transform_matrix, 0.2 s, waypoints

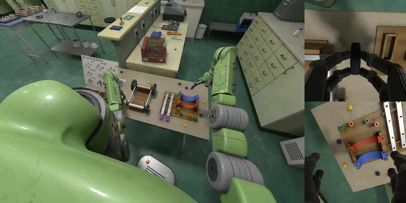R 657 -35 270, 0 0 -100, 8 100 0, 126, tips 18 -74 147, 18 74 147, -18 74 147, -18 -74 147. L 394 534 78, 0 1 -100, -25 97 1, 12, tips 19 14 145, 18 -14 145, -18 -14 145, -18 14 145. Base. Head 30 55. Camera 97 37 798, 49 29 -83, 50 -86 0
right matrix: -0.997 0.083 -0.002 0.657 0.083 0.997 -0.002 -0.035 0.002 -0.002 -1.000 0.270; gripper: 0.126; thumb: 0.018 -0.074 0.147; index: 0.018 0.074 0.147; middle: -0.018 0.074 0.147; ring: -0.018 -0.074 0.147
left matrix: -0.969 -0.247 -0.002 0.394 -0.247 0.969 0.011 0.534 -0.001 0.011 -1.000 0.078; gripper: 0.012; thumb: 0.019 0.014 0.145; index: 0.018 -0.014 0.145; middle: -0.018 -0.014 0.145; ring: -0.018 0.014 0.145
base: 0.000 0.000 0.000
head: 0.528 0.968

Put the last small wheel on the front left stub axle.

right matrix: -0.997 0.083 -0.001 0.657 0.083 0.997 -0.002 -0.035 0.001 -0.002 -1.000 0.270
left matrix: -0.969 -0.246 0.001 0.396 -0.246 0.969 0.005 0.530 -0.002 0.004 -1.000 0.074; gripper: 0.000; thumb: 0.019 -0.015 0.127; index: 0.018 0.029 0.115; middle: -0.018 0.027 0.115; ring: -0.018 -0.028 0.115
